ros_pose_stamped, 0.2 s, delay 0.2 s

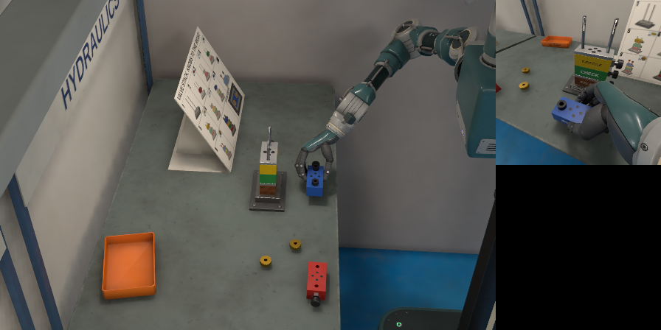R 452 -86 63, -3 57 -82, 100 5 0, 39, tips 16 19 124, 20 74 125, 3 74 125, -13 73 121, -28 71 109. Base. Camera 509 1411 1334, 7 -77 -64, -100 -8 -1
pose: {position: {x: 0.4518, y: -0.0858, z: 0.0629}, orientation: {x: -0.658, y: -0.692, z: -0.204, w: 0.215}}
gripper: {position: 0.0395}
thumb: {thumb_x: 0.0156, thumb_y: 0.0194, thumb_z: 0.1243}
index: {index_x: 0.0202, index_y: 0.0742, index_z: 0.1254}
middle: {middle_x: 0.0034, middle_y: 0.0736, middle_z: 0.1254}
ring: {ring_x: -0.0130, ring_y: 0.0726, ring_z: 0.1214}
little: {little_x: -0.0278, little_y: 0.0708, little_z: 0.1089}
base: {forward: 0.0000, left: 0.0000, turn_left: 0.000}

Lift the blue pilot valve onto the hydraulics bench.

pose: {position: {x: 0.4519, y: -0.0865, z: 0.0299}, orientation: {x: -0.658, y: -0.692, z: -0.204, w: 0.214}}
gripper: {position: 0.0246}
thumb: {thumb_x: 0.0186, thumb_y: 0.0634, thumb_z: 0.1053}
index: {index_x: 0.0207, index_y: 0.0485, index_z: 0.1181}
middle: {middle_x: 0.0039, middle_y: 0.0594, middle_z: 0.1212}
ring: {ring_x: -0.0124, ring_y: 0.0665, ring_z: 0.1200}
little: {little_x: -0.0271, little_y: 0.0685, little_z: 0.1086}
base: {forward: 0.0001, left: -0.0002, turn_left: 0.000}
